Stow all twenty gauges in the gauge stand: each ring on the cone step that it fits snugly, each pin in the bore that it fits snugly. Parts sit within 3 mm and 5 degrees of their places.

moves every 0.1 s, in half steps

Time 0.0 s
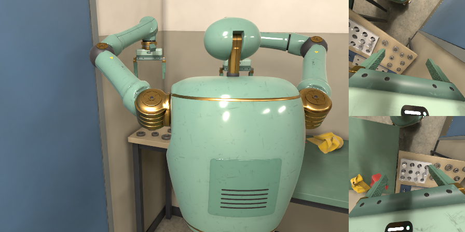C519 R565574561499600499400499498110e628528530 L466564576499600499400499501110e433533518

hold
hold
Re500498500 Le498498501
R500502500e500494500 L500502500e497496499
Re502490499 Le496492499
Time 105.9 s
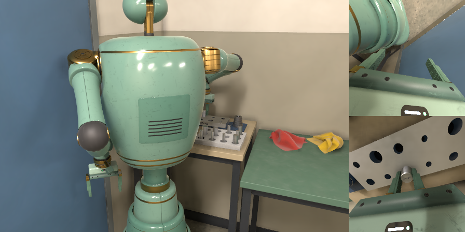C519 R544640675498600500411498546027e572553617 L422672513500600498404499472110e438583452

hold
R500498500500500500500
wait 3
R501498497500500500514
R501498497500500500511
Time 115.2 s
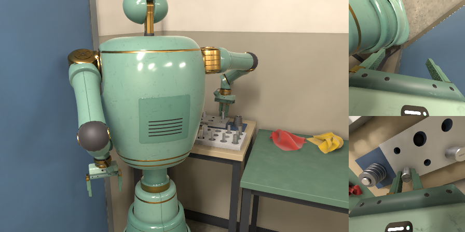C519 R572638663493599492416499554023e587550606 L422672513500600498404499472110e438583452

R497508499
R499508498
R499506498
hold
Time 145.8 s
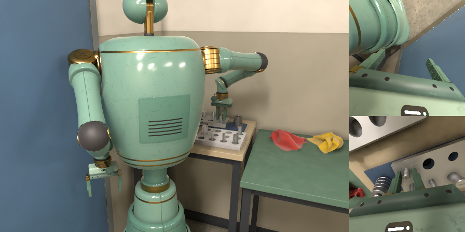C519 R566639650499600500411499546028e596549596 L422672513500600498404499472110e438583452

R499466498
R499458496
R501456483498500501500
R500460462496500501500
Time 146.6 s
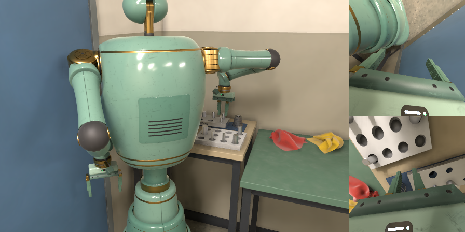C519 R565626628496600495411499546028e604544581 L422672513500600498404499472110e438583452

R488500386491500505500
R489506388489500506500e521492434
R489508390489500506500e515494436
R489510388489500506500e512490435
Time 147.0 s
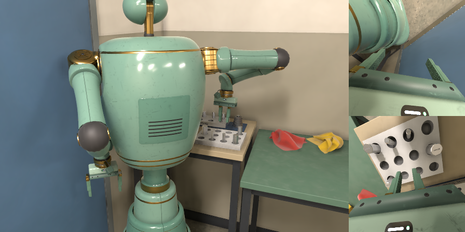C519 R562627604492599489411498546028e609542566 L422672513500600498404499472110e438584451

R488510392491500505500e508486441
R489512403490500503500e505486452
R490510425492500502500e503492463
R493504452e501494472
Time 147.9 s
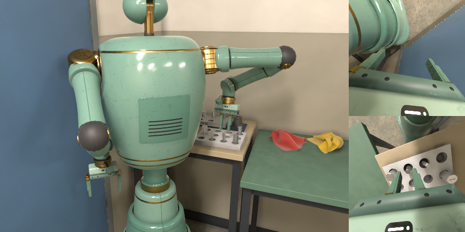C519 R560630584489598482411498546028e610538553 L422672513500600498404499472110e438583452

R498514501
R496530501
R497540503
R499540503
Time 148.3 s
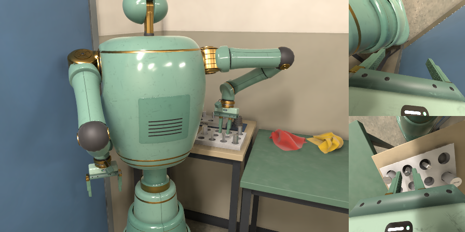C519 R559635584489598482411498546028e610540558 L422672513500600498404499472110e438583452

R500530500
R500518500
R500508500
hold
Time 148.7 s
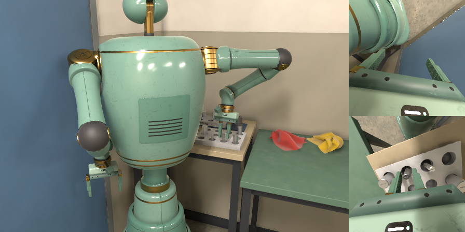C519 R559640584489598482411498546028e609541562 L422672513500600498404499472110e438583452

hold
R500498500502500499472
hold
R498500501
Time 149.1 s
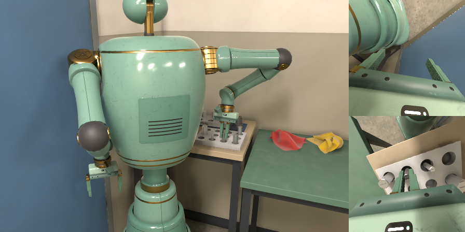C519 R559640584489598483411498546013e609541562 L422672513500600498404499472110e438583452

hold
hold
R500500500
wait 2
R500490500
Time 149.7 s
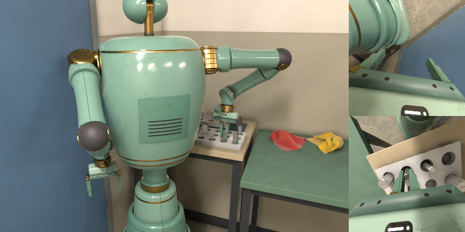C519 R559640584489598483411498546013e609541562 L422672513500600498404499472110e438583452

R499478498
R499466496e503494470
R499460498e502492468
R495460512e499496485
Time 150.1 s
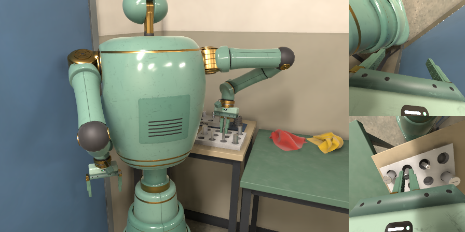C519 R559633584489598483411498546013e610540556 L422672513500600498404499472110e438583452

R490466533498502501500e499502511
R483474563e494516546
R476482588499502498500
R470484600500502500500
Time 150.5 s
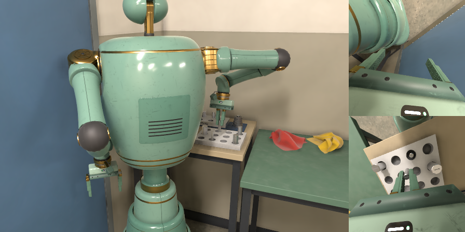C519 R555627599489598482412499547013e609542565 L422672513500600498404499472110e438583452

R466484604500504500500
R468488603
R468492603502504499500
R468494603
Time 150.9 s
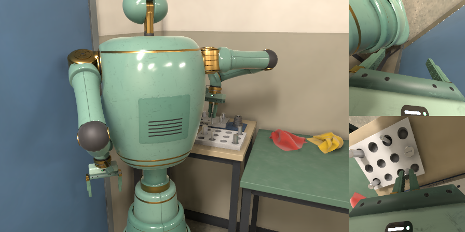C519 R548625621489598482413499550013e603545584 L422672513500600498404499472110e438583452

R471496604502502499500
R471496604502502499500e450504577
R468500603503504501500e444500575
R468502603
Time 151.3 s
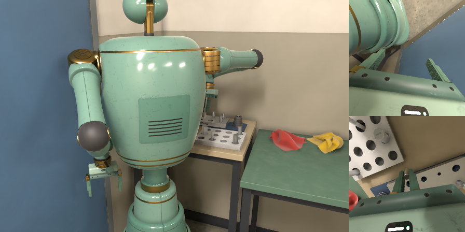C519 R541625644488598483414499551013e592546601 L422672513500600498404499472110e438583452

R470506602502504499500
R468508603
R466508604502502499500
R468508601502502499500
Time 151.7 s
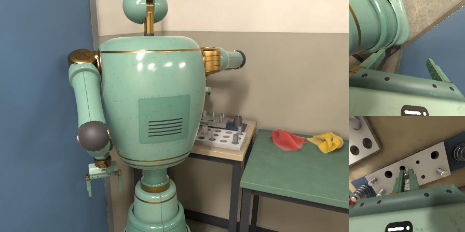C519 R533626667487598482415499553013e575549616 L422672513500600498404499472110e438583452

R472510595504504499500
R483516571
R493520544
R499522523
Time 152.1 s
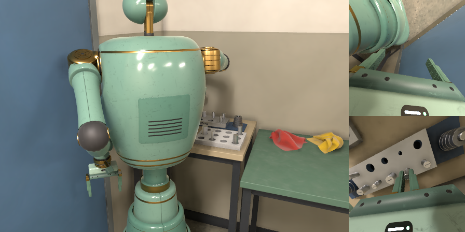C519 R529629679487598483416498555013e557553624 L422672513500600498404499472110e438583452

R502522508
R503514501
hold
hold
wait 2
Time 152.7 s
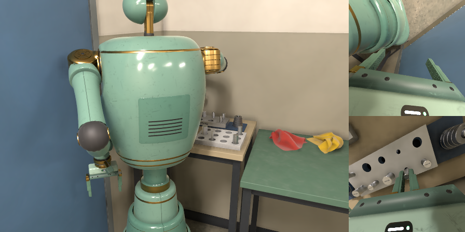C519 R529632681488598484416498554013e554555625 L422672513500600498404499472110e438583452

R501500497
R503502497
R503504497
R502506499
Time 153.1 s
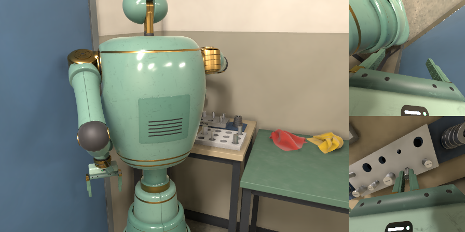C519 R530633680488598484416498554013e555556625 L422672513500600498404499472110e438583452

R500508500
R500508500
R502508499
R502508499
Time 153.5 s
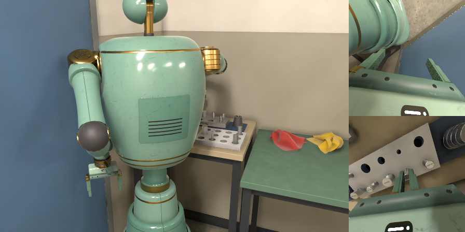C519 R530635680488598484416498554013e554557625 L422672513500600498404499472110e438583452

R502508499
R502508499
R502510499
R502512499
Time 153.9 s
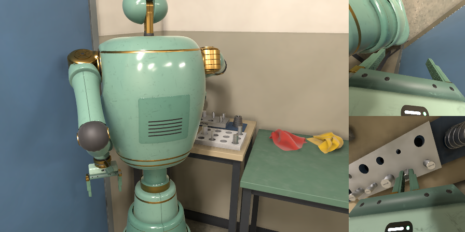C519 R530637680487598484416498554013e553558625 L422672513500600498404499472110e438583452

R502510499
R502510499
R504508501
R504506501
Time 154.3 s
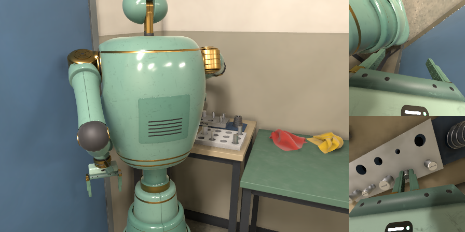C519 R530639680487598484416498554013e552560625 L422672513500600498404499472110e438583452

hold
R504502501499500498500
hold
hold
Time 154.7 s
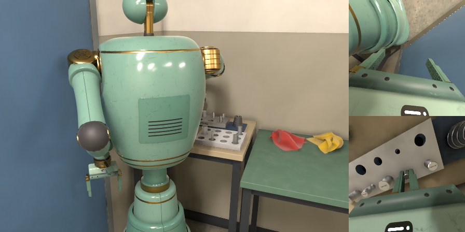C519 R530639680487598483416498554013e551560625 L422672513500600498404499472110e438583452

R500500500500500500500
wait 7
R500500500500500500515
R500500500500500500511
hold
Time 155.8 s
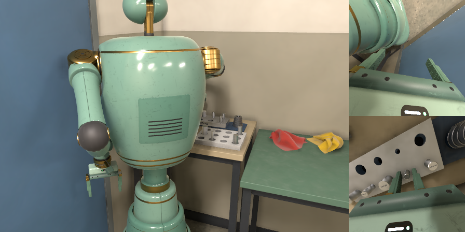C519 R530639680487598483416498554024e551560625 L422672513500600498404499472110e438583452

hold
hold
R500484500
R503464501
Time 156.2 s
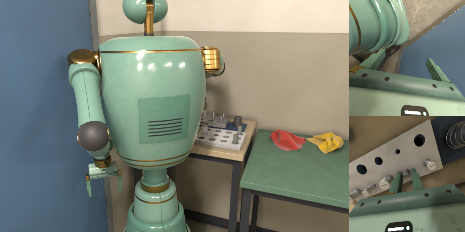C519 R530637680487598483416498554024e552559625 L422672513500600498404499472110e438583452

R503450497501500497500
R501444491
R504450467
R507460439498500501520
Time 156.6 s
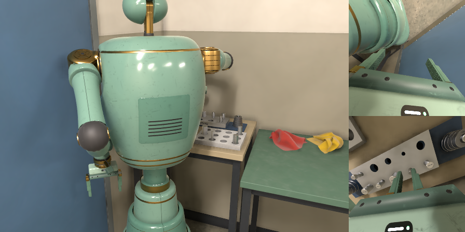C519 R531627675489598484416499554024e561552623 L422672513500600498404499472110e438583452

R511472412
R512482395
R510494389
R508502388
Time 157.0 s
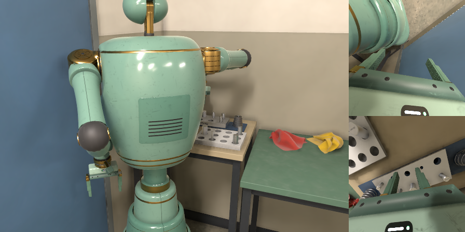C519 R533624653488598485416499554044e580547612 L422672513500600498404499472110e438583452

R508510390
R510514394
R509518398
R509520400
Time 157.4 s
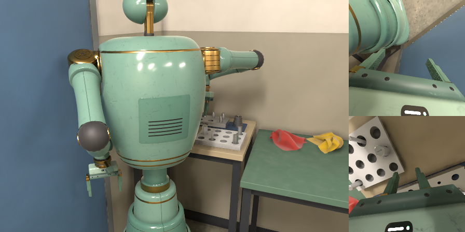C519 R535627631488598484416499554044e592547601 L422672513500600498404499472110e438583452

R511518398
R511512398
R509508419
R508506447
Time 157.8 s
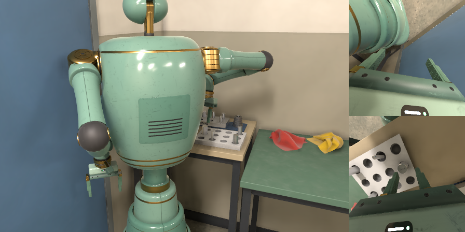C519 R537629612488598484416499554044e600547590 L422672513500600498404499472110e438583452

R506504473
hold
R499500498
hold
R500500500
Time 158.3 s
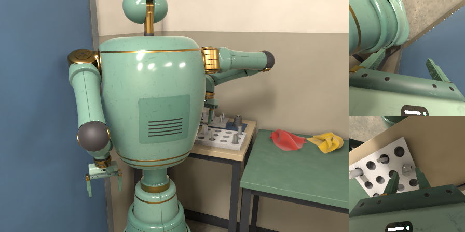C519 R538630610488598484416499554044e601547588 L422672513500600498404499472110e438583452

R502512499
R503526497
R503538497
R503544497
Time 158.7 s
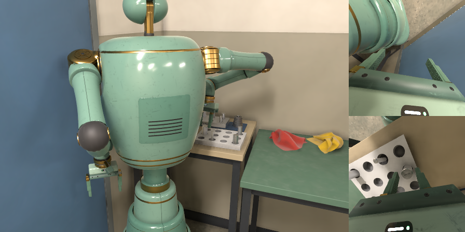C519 R538636609488598483416499554044e600548589 L422672513500600498404499472110e438583452

R501536497
R501522497
R502512499
R500504500
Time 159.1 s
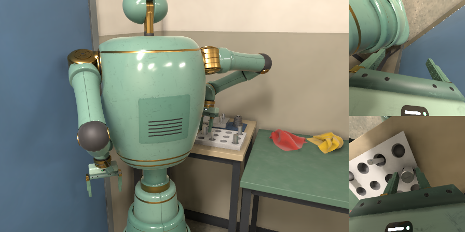C519 R539641609488598483416499554044e599550591 L422672513500600498404499472110e438583452

hold
R499498498500500500460
R499498498500500500460
R498500501500500500460
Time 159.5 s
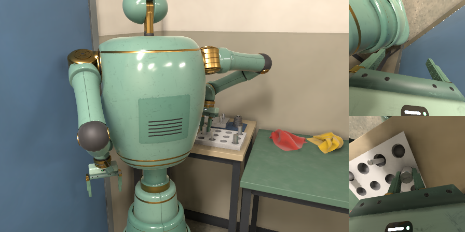C519 R539641609488598483416499554029e599550591 L422672513500600498404499472110e438583452

hold
hold
hold
R500482500
R500462500
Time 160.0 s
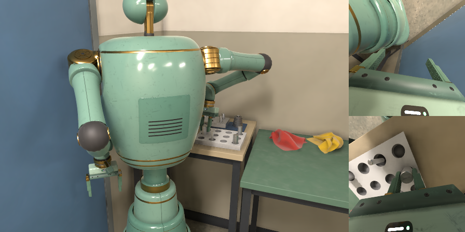C519 R539640609488598483416499554029e599550590 L422672513500600498404499472110e438583452

R501450504
R502448512
R510456537500498500500
R519468563500496500500
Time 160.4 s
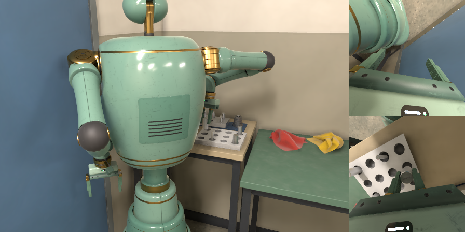C519 R540629612488598484416499554029e601547588 L422672513500600498404499472110e438583452

R526478586500494500500
R532486597500494500500
R533492603500494500500e474498542
R532498603502494499500e467496548
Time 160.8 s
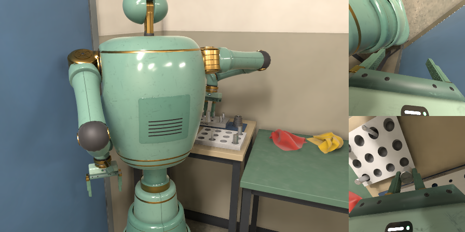C519 R545627630488598482414499551029e597547594 L422672513500600498404499472110e438583452

R530506604502494499500
R527514596501494497500
R520518573
R514516548502498499500
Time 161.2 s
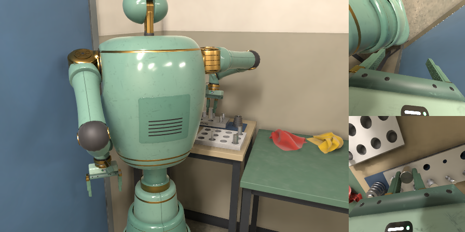C519 R552629653489598481412499547029e588548605 L422672513500600498404499472110e438583452

R507516521
R501516504
R499510498
R499502498
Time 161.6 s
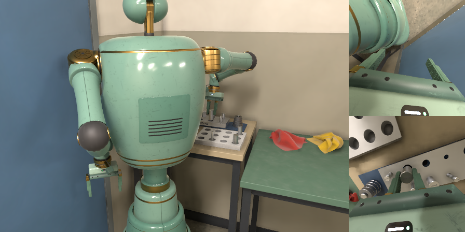C519 R553633655489598482411499546029e586550607 L422672513500600498404499472110e438583452

hold
hold
hold
R497498497
R496500495
